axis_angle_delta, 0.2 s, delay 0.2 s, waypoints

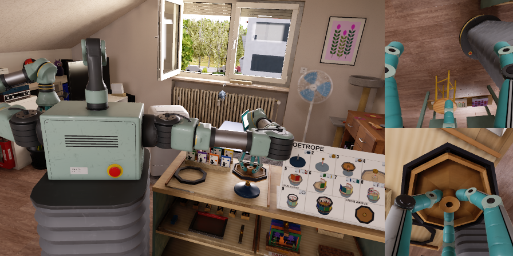R 245 -602 1009, 0 0 -100, -87 49 0, 25, tips 0 -19 146, 18 11 146, -18 10 146. L 355 280 1162, 0 0 -100, 0 -100 0, 142, tips 0 82 147, 71 -41 147, -71 -41 147. Base. Camera -808 -203 1588, 93 -11 -34, -10 -99 6

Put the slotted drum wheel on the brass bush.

right position: 0.0 0.0 -2.0; rotation: -0.42 -0.90 0.13 0.1; gripper: 1.0; thumb: 0.0 2.0 -1.1; index: -2.4 -1.5 -1.5; middle: 2.3 -1.6 -1.5
left position: 0.0 0.1 0.0; rotation: -0.73 -0.68 -0.02 0.1
base: 0.0 0.0 0.0
